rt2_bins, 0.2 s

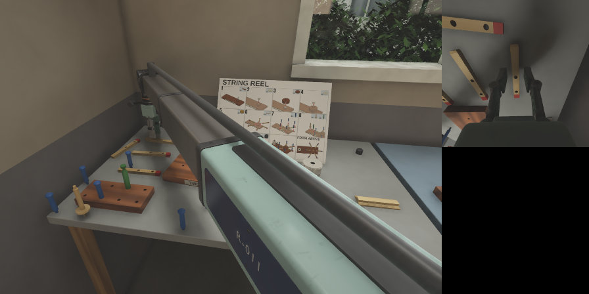R 604 -849 44, 0 0 -100, -11 -99 0, 33. Base. Camera 192 23 494, 13 -86 -49, -99 -15 0

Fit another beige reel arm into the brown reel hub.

0 128 128 117 128 128 128 167 128 128 128
